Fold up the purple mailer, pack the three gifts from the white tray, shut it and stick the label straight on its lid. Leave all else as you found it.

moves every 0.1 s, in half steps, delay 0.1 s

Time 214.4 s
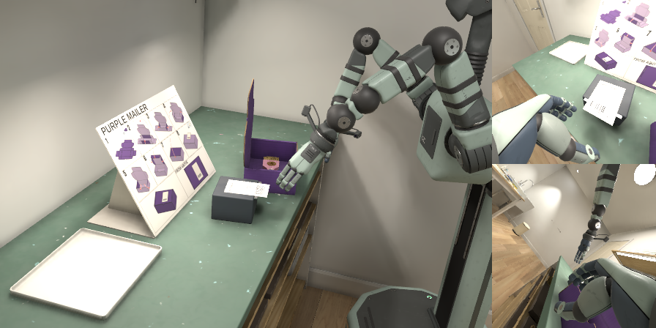C524 R574658617478581445478441423040t513513604i518565605m504565605r489566602e608578685 L537642551475582551557470576067t513501604i518422605m503421605r490421602e623556560

R502526499e506530498 L502526499e502538501
R502514501e506518498 L502514499e502524499
hold
hold
R502500499
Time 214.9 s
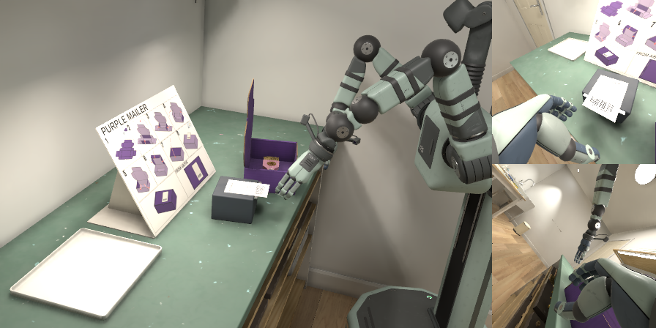C524 R575662617478581445478441423040t513513604i518565605m504565605r489566602e609582685 L537646551475582551557470576067t513501604i518422605m503421605r490421602e624561560

L502500499
hold
Lt514489500i499499501m500488500r500493500
Lt518476500m500484498r499484496
Lt516472499i500498501m500484497r498484496
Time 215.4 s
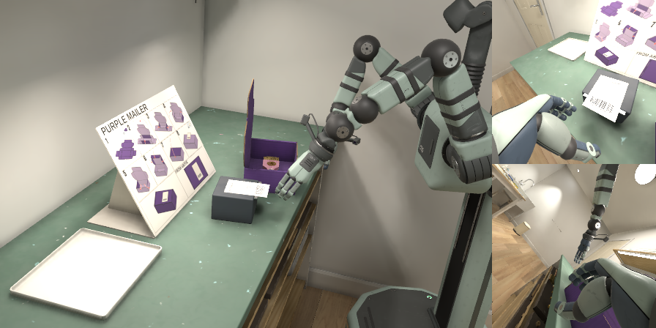C524 R574662617478580445478441423040t513513604i518565605m504565605r489566602e609582685 L538646551475582551557470576062t524491605i517420606m503411605r489413601e624561560

Lt510465490i500495499m500484495r498485494
Lt506465484i500493498m500484494r498485493
Lt502467481i500493498m500486494r498485492
Lt499476482i500496499m500489495r499488492
Lt499486488i500498499m500492496r499491494
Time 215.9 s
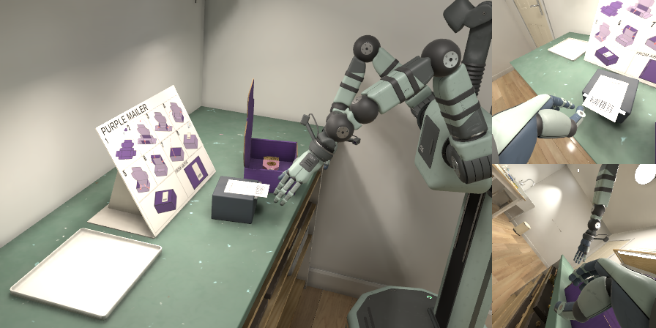C524 R574662617478580445478441423040t513513604i518565605m504565605r489566602e609582685 L537646551475582552557470576028t535440586i517411604m503388597r486389590e624561560

Lt502494492m500494497r499493495
Lt510496492i500499500m500495497
Lt512497491i500500501m500495497r499495496
Lt511496490m500496497r500496496
Lt508496491i500501500m500496498
